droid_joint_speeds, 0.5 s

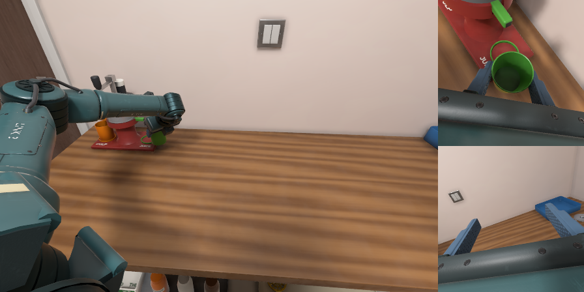R joints 26 95 33 139 -101 59 51, 367 -262 478, 97 24 -7, 24 -97 1, 110. L joints 103 65 -121 78 -127 75 100, 517 615 75, 17 68 -71, 97 -24 0, 56. Torso joints 374. Base. Head 34 34. Camera 102 50 460, 68 47 -56, 57 -82 0

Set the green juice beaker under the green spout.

[0.00, 0.01, 0.00, -0.01, 0.01, 0.00, 0.00, 0.00, -0.05, 0.02, 0.00, -0.31, 0.04, -0.22, -0.23, 0.58, -0.002, 0.000, 0.000, 0.000, 0.00, 0.00]
